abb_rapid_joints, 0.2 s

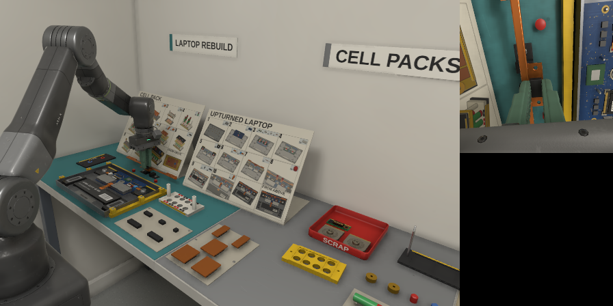R joints -31 54 65 0 60 -59, 616 261 49, 0 0 -100, -100 0 0, 13. Torso joints 445. Base. Camera -94 -727 553, 73 59 -35, 64 -77 3
MoveAbsJ [-31.2,54.5,65.2,0.1,60.3,-58.8], vmax, fine, tool0;
g_MoveTo 12.7;
Set_torso [444.9];
Set_base [0.0,0.0,0.0];

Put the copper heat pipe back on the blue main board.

MoveAbsJ [-32.7,51.0,70.6,0.1,58.4,-57.3], vmax, fine, tool0;
g_MoveTo 0.0;
Set_base [0.0,-0.2,0.0];
